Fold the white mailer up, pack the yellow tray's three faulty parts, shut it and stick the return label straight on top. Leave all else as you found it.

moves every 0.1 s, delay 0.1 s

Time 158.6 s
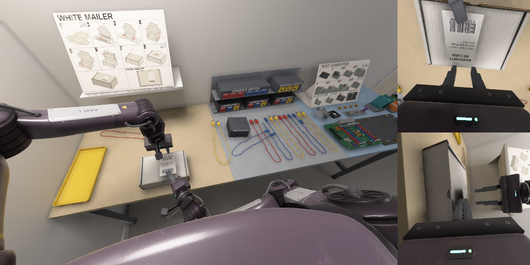C552 R464650309441523577495403525000e573618276 L457647333498599510402500480034e405547286

L503512499
L501510499
L500509499
L500505499
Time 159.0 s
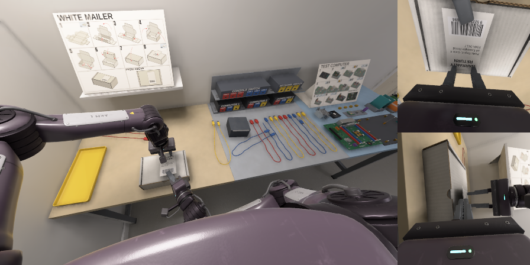C552 R464651309441523577495403525000e574618276 L458654333498599510402500480034e407551287

hold
hold
R500500499500500500510
R500500499500500500508
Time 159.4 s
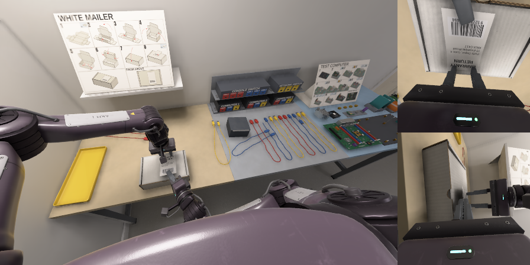C552 R464651310441523577495403525000e573618276 L458654334498599510402500480034e407551288

hold
R500499499
R501499495
R502499487
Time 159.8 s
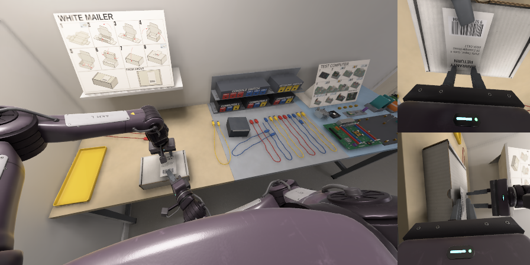C552 R464651310441523577495403525006e573618276 L458654334498599510402500480034e407551288

R504500478e504505483
R505500475e507507472
R506508478e506506473
R505520487e502504484
